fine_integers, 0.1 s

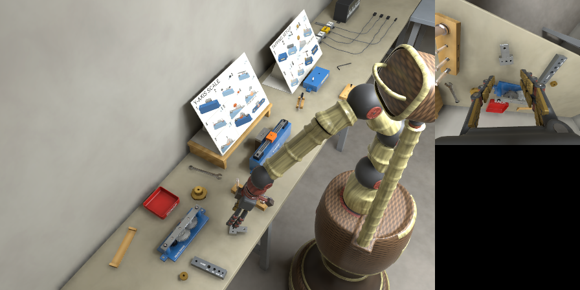R 446 356 121, 34 17 -93, -33 94 5, 64. Base. Camera 13 1050 1472, 38 -54 -75, -86 -51 -7
44595,35602,12063,-4517,27273,1537,6380,0,0,0

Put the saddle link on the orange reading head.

44510,36057,8443,-5446,26959,1247,6381,-2,9,1
